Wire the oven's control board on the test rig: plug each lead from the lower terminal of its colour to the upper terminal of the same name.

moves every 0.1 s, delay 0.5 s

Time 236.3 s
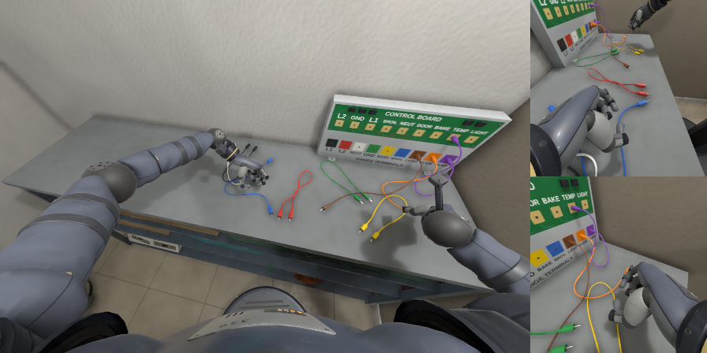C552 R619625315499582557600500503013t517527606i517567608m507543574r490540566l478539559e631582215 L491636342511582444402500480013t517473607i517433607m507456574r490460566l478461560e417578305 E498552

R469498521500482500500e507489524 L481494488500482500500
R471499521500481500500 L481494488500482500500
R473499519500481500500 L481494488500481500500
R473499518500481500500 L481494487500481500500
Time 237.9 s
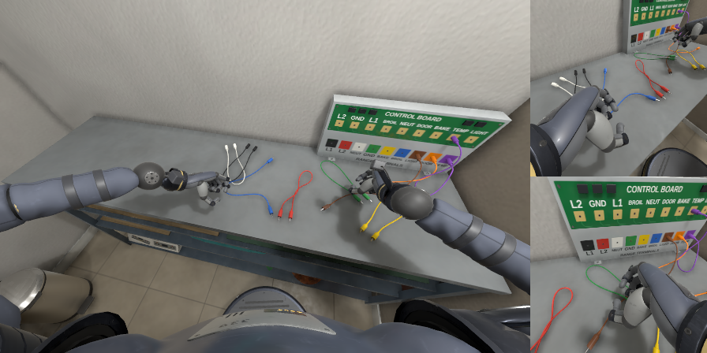C552 R575624338457582537565500576013t517527606i517567608m507543574r490540566l478539559e633582240 L465627326550582473452500412013t517473607i517433607m507456574r490460566l478461560e371561270 E498552

R472501505500481501500 L488501493
R473501504500481501500 L496501498500499500500
R474501504500481500500
R474501503500481500500
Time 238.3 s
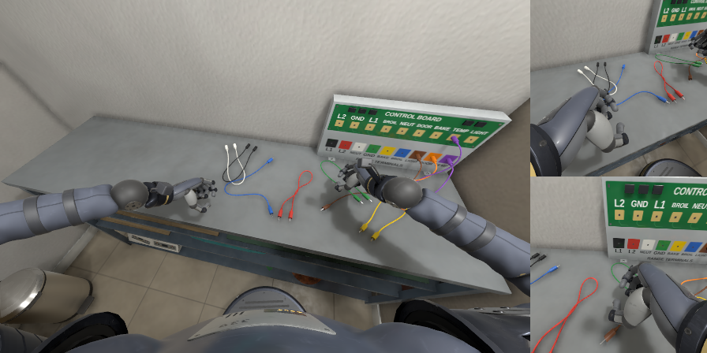C552 R562624341448582523541500591013t517527606i517567608m507543574r490540566l478539559e631586247 L458626321556582487477500403013t517473607i517433607m507456574r490460566l478461560e366559257 E498552

R475501501500481500500
R476501500500481500500
R477501500500481500500
R477501500500481500500
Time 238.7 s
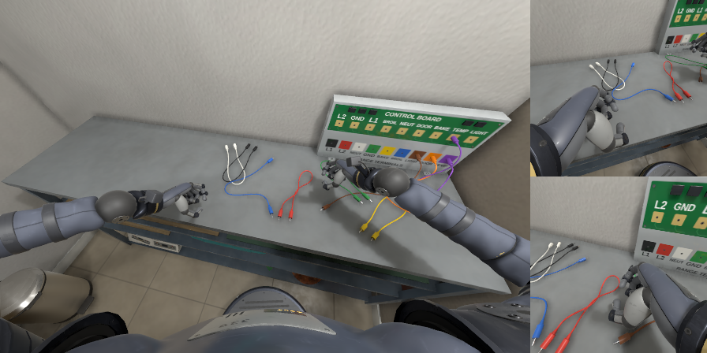C552 R550625343443582507514500599013t517527606i517567608m507543574r490540566l478539559e628588255 L453626318557582491485500401013t517473607i517433607m507456574r490460566l478461560e364559250 E498552

R478502500500481500500 L500500500
R479502499500481500500
R481502498500481500500
R482502497500481500500
